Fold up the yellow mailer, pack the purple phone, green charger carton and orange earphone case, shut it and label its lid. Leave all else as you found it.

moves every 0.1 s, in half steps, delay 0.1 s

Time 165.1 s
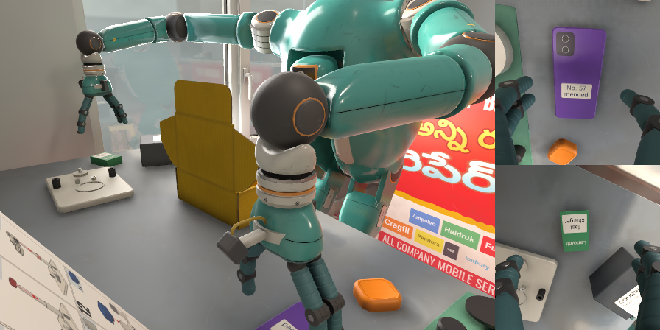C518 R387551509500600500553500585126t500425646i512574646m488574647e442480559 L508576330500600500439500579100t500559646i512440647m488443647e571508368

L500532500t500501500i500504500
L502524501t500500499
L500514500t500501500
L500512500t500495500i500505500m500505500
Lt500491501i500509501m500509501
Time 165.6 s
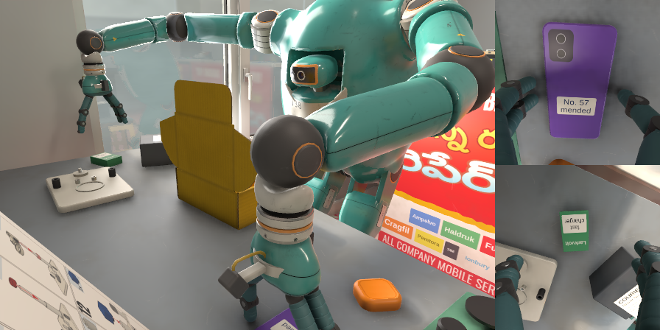C518 R388551510500600500553500585126t500425646i512574646m488574647e442480559 L508582330500600499439501579096t500558645i512444647m488444646e569510369

Lt500490501
Li500509501
L502506501t500487500i500512500m500512500
L502502501t500485500i500514500m500514500
L502500501t500486500i500512500m500513500
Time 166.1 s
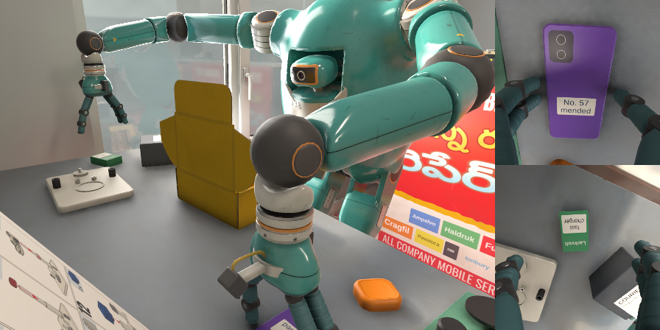C518 R387551510500600500553500585126t500425646i512574646m488574647e442481559 L507581330500600499439500579079t500548646i512453647m488452647e570510369

Lt500488499i500511500m500511500
Lt500489498i500511499m500511499
L500500500t500488498i500512499m500511499
Lt500485497i500515498m500515498
Lt500484497
Lt500484498
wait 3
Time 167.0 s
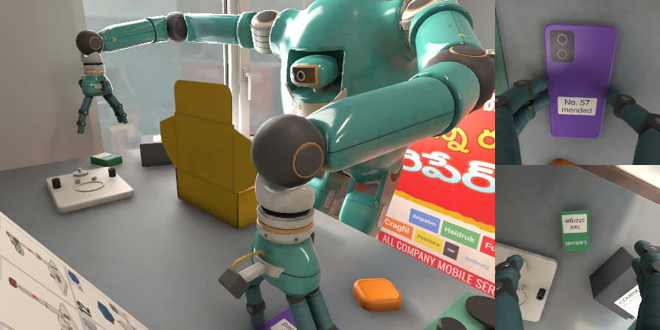C518 R387551509500600500553500585126t500425646i512574646m488574647e442480559 L508581330500600500439500579066t500543645i512459646m488459646e570510369

L500500500
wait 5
L502500501
hold
hold
Rt500502500i500497500m500497500 L500486500
Rt500511500i500489500m500489500 L500468500
Rt500512500i500488500m500488500 L498442499
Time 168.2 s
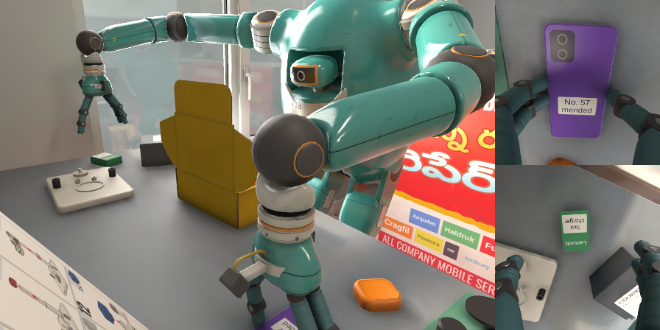C518 R387551509500600500553500585126t500427646i512572647m488572647e442480559 L508580330500600500439500579066t500543645i512459646m488459646e571509368

Rt500510500i500489500m500489500 L502422501
Rt500507500i500489500m500489500 L508408507
Rt500506500i500488500m500489500 L518406517500504500500
Rt500506500i500489500m500489500 L536424537502520501500
Rt500506500i500496500m500496500 L555448557500538500500
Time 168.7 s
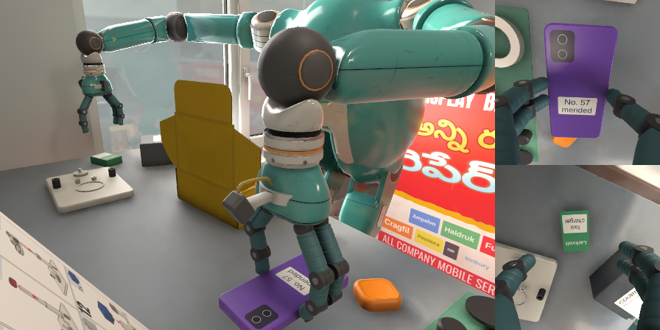C518 R387551509500600500553500585093t500442646i512552647m488553647e442480559 L510557333499600499442500581066t500543645i512459646m488459646e581499363

Rt500507500i500496500m500496500 L566470569501544498500
Rt500504500i500499500m500500499 L568482574503542499500e586494495
Rt500504500i500492500m500493500 L571488576503542499500
Rt500500499i500499500m500498500 L571490576501544498500
Rt500502500i500498500m500497500 L570490578501544498500
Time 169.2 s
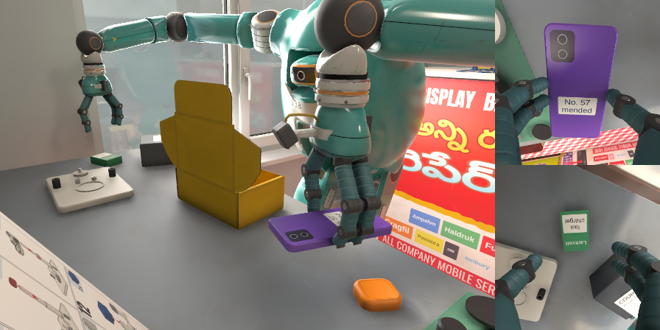C518 R387551509500600500553500585079t500449646i512545647m488546647e442480559 L529550353500600499478501598066t500543645i512459646m488459646e605495362

Rt500513499i500492499m500491499 L565488579502542501500
Rt500503500i500502500m500501500 L549490586503546499500
L525492593503550499500
Rt500495500 L487496594503550499500
L457496590501548498500
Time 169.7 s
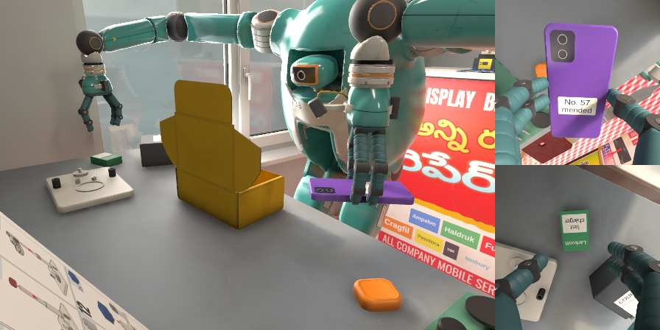C518 R387551509500600500553500585075t500454646i512546647m488545647e442480559 L541548376500600500522500598066t500543645i512459646m488459646e613492363

L441498586501544498500
Rm500501500 L436500586502542501500
L435500585502542501500
L436500583500540500500
L433502579500534500500e393504517
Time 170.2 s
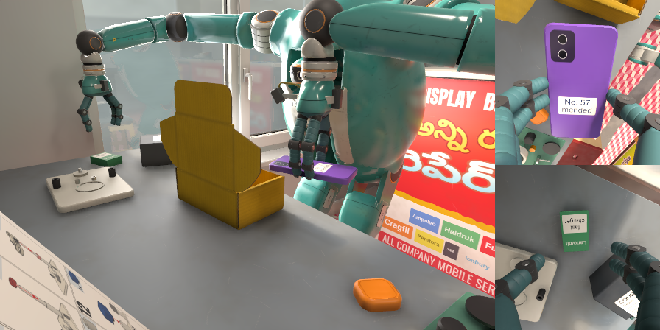C518 R387551509500600500553500585078t500452646i512547647m488547647e442480559 L525548400500600500560500580066t500543645i512459646m488459646e585501363

L429508574500528500500e396490520
L426512572500516500500e399500531
L423516569
L422518566
L423522564502500501500
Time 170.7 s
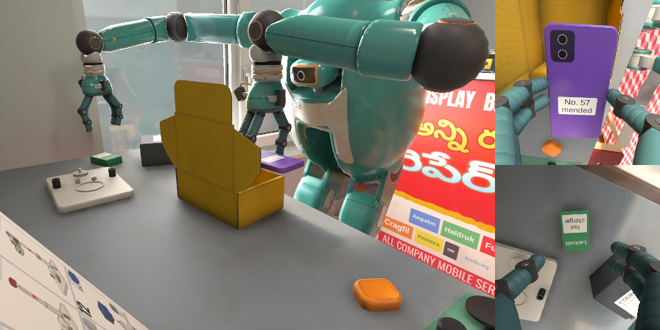C518 R387551509500600500553500585078t500452646i512547647m488547647e442480559 L504551420501600500572499569066t500543645i512459646m488459646e557503373

L422520563
L427518557
L456510537
L486502513
hold
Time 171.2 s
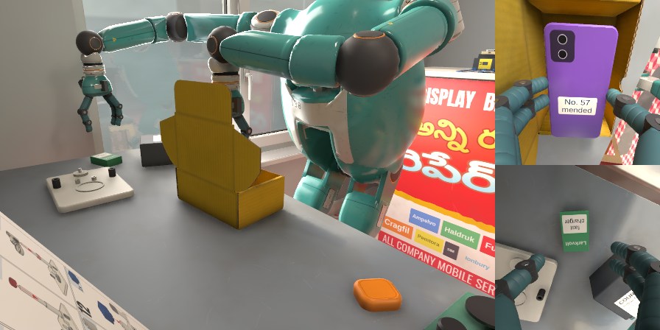C518 R387551509500600500553500585078t500452646i512547647m488547647e442480559 L488555434501600500573499569066t500543645i512459646m488459646e543504384

hold
hold
hold
hold
R502500501
hold
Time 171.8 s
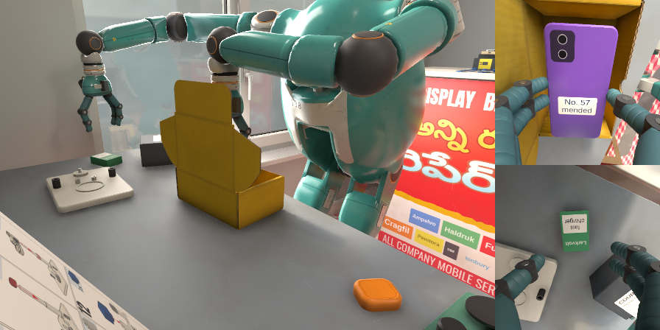C518 R387551509500600500553500585078t500452646i512547647m488547647e442480559 L488556433500600501573500569066t500543645i512459646m488459646e543504384

hold
hold
L502518501
L502536501
L502542501500498500500
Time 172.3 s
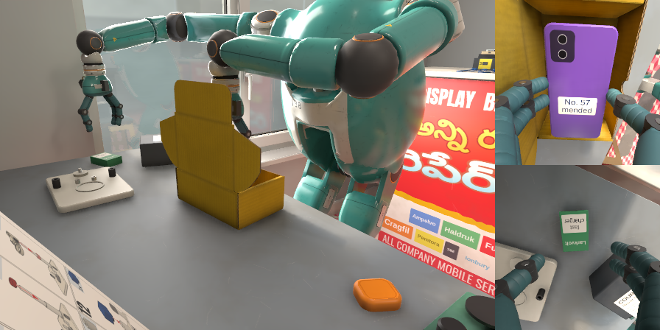C518 R388551510500600500553500585078t500452646i512547647m488547647e442480559 L488560434500600501573499569066t500543645i512459646m488459646e544507384

L500540500
L500544500
L500542500
L500542500
L500542500
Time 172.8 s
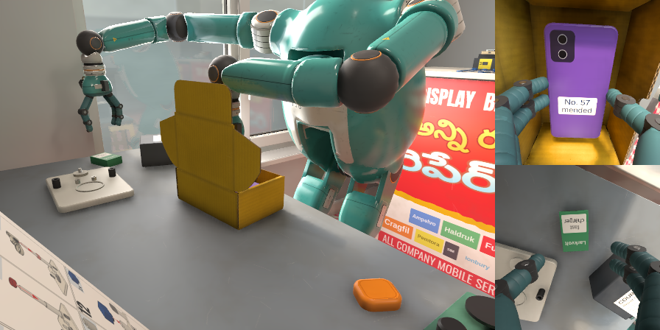C518 R388551509500600500553500585078t500452646i512547647m488547647e442480559 L488572434500600500572500570066t500543645i512459646m488459646e545512385

L500538500
L500534500
L500528500
L500522500
L502512501
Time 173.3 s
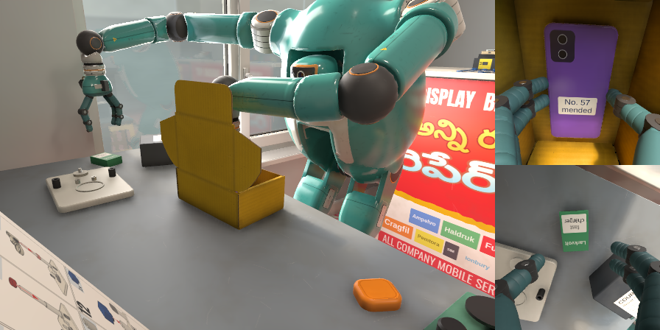C518 R388551509500600500553500585078t500452646i512547647m488547647e442480559 L488580434500600501572499569066t500543645i512459646m488459646e546516387

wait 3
Lt500488499i500510499m500510499
Lt500496500i500503500m500503500
Lt500501500i500499500m500499500
Lt500502500i500498500m500498500
Lt500503500i500496500m500496500
Lt500504500i500495500m500495500
Lt500504500i500493500m500493500
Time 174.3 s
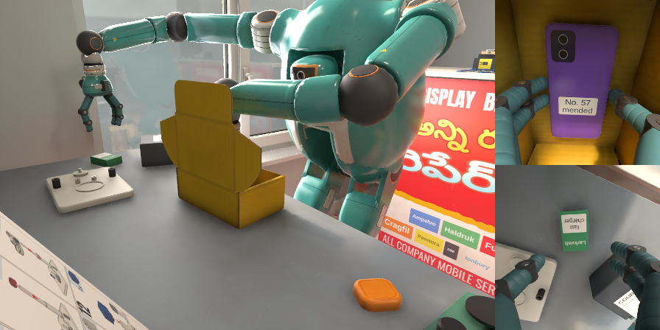C518 R388551510500600500553500585078t500452646i512547647m488547647e442480559 L488581434500600500572500569072t500546646i512457646m488457646e546517387

L498502499t500504499i500493500m500493500
Lt500504499i500493500m500493500
L500502500
Lm500494500
Lt500503500i500495500
hold
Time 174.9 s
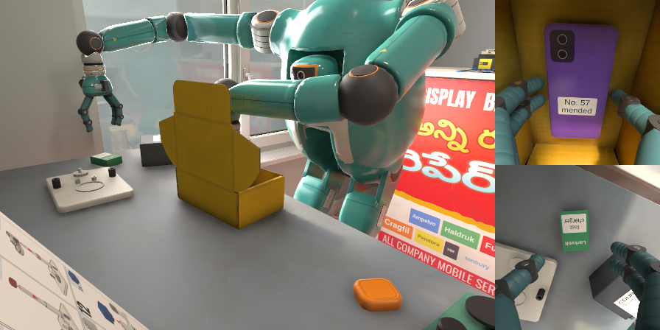C518 R388551510500600500553500585078t500452646i512547647m488547647e442480559 L488581434500600500572500570081t500550646i512452647m488452646e546517387

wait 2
L500490500
L500474500i500497500
L498446499t500500499m500498500
L500426500t500495500i500503500m500503500e493470492
L501408498t500490500i500507500m500508500e492462491
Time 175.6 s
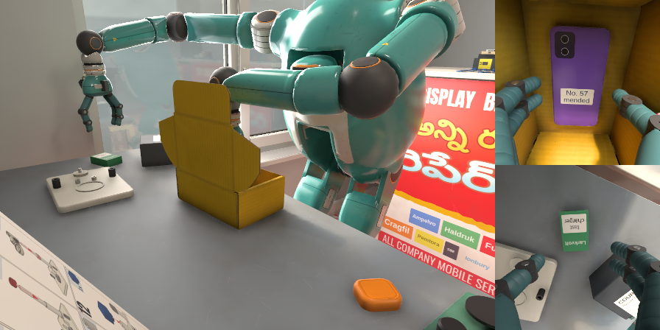C518 R388551510500600500553500585078t500452646i512547647m488547647e442480559 L488570434500600500572500570082t500549645i512450647m488450647e545512385

L506400494t500486500i500511500m500512500
L520406482500496500500t500488499i500510500m500510500
L539422469500490500500t500507500i500497500m500496500e525446461
R500500500 L560450452498484499500e552450447
L576478438501478498500e577470443
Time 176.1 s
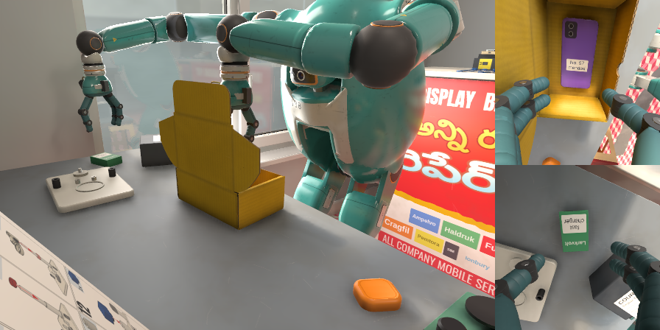C518 R388551510500600500553500585078t500452646i512547647m488547647e442480559 L496548427499600500567501574072t500544645i512455647m488455647e551498376

L583496433501476498500
L581502432501476498500
L577504427501474498500
L571504418500474500500
L560508412498474499500
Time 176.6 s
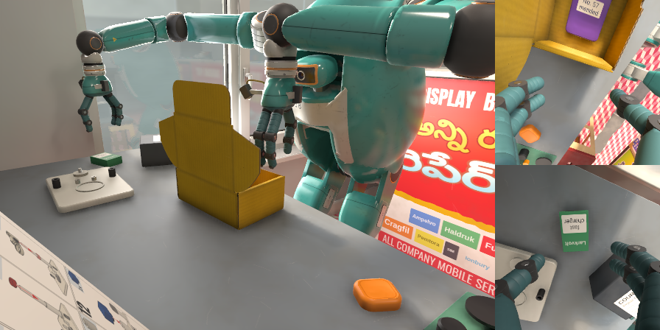C518 R387551510500600500553500585078t500452646i512547647m488547647e442480559 L518548406499600500547500588078t500548645i512453647m488453647e579496363

L552510407499474497500
L546510404501474498500
L546510404500474500500
L546510402500474500500
L546512402500474500500
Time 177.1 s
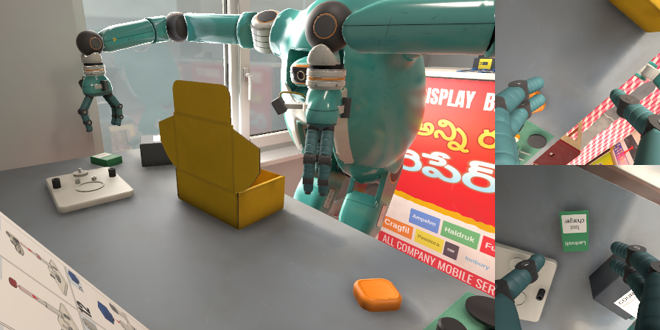C518 R388551510500600500553500585078t500452646i512547647m488547647e442480559 L532551381500600501524499597078t500548645i512453647m488453647e604491361

L546512402498474499500
L547512403498474499500
L546510404500474500500
L542510411499476502500
L525506445
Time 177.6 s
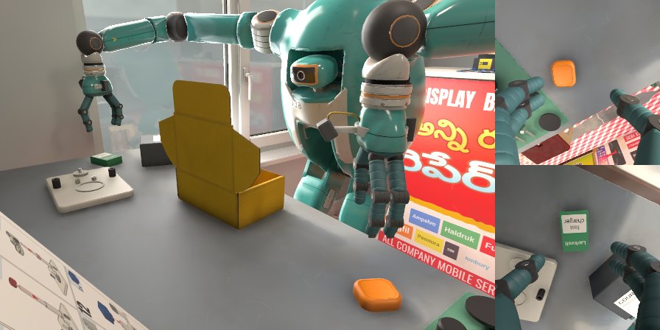C518 R388551510500600500553500585078t500452646i512547647m488547647e442480559 L544554354500600501499499600078t500548645i512453647m488453647e618486363

L508502482498496499500
hold
hold
hold
L500500500
R497524501
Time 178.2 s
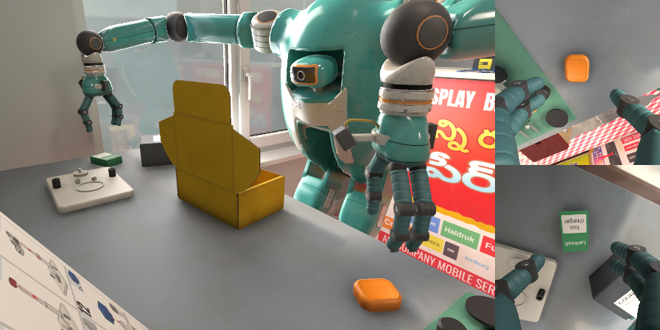C518 R388551510500600500553500585078t500452646i512547647m488547647e442480559 L545554352500600500498500600078t500548645i512453647m488453647e618486364

R493566500
R491594499
R493594500
R497576501
R500550500
